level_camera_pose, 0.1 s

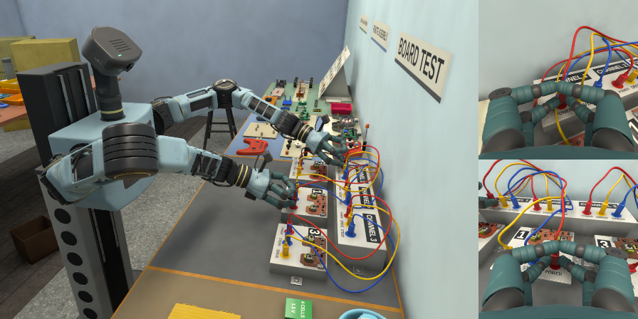R 140 471 767, 92 38 -6, -6 0 -100, 0, tips 19 -4 109, 19 8 109, -19 6 127, -19 -17 131. L 327 447 951, 78 34 -53, -56 -1 -83, 0, tips 19 4 109, 19 -8 109, -19 -4 125, -19 18 131. Base. Camera 539, -1 43 90, 100 1 0
R535618442592538494494500400000t500500500i500500500m500500500r500500500 L582612488578534447444499417000t500500500i500500500m500500500r500500500 B500500500

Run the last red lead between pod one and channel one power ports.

Rt500501498i500497498m500487493r500515494 L582612488578534447445499417000t500499499i500503499m500498499r500495498
